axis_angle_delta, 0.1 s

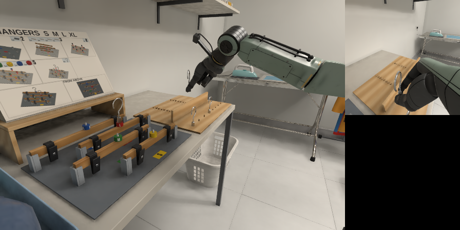R 624 -54 177, 53 19 -82, 35 -94 1, 1, tips 20 41 149, 22 68 150, 8 54 76, -13 52 68. Base. Camera 219 607 346, 56 -75 -36, -80 -60 2

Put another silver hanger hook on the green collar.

position: 0.6 6.1 -0.1; rotation: 0.06 0.17 0.98 9.7; gripper: 0.0; thumb: 0.2 1.4 -0.4; index: 0.2 -1.4 -0.5; middle: 0.0 -0.1 0.0; ring: 0.0 0.0 0.0
